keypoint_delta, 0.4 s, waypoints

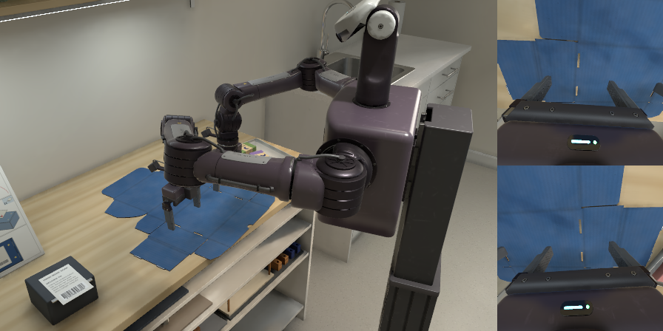R -65 795 1313, -4 100 -7, 48 8 87, 110. L -179 796 1121, 4 100 6, 53 -7 85, 110. Base. Camera 850, 1 49 87, 100 -1 0

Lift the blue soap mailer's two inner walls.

R500501499501501502501500502 L501501498500500499501499499 B500500500
